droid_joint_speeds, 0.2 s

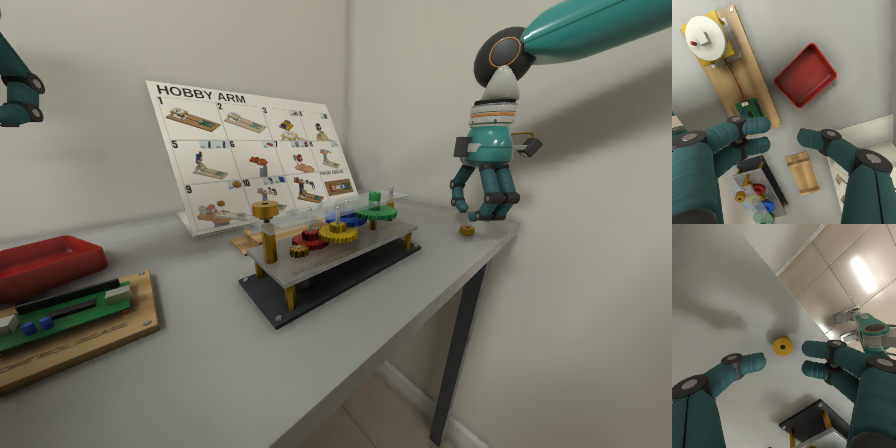R joints 80 103 -64 115 97 -74 -124, 428 -409 815, -1 0 -100, -93 38 0, 35, tips 0 -27 130, 12 25 131, -12 25 131. L joints 126 67 -81 102 -73 91 57, 507 159 952, 0 0 -100, 100 -9 0, 26, tips 0 22 129, 12 -21 131, -12 -21 131. Torso joints 374. Base. Camera 179 -38 938, 86 -38 -34, -40 -91 0

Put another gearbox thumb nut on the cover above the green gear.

[-0.11, -0.10, -0.06, -0.04, -0.13, 0.13, -0.09, 0.72, 0.000, 0.000, 0.000, 0.000, 0.000, 0.000, 0.000, 0.000, 0.000, 0.00, 0.00, 0.00, 0.00, 0.00, 0.00, 0.00, 0.79, 0.000, 0.000, 0.000, 0.000, 0.000, 0.000, 0.000, 0.000, 0.000, 0.000, 0.000, 0.000, 0.00]
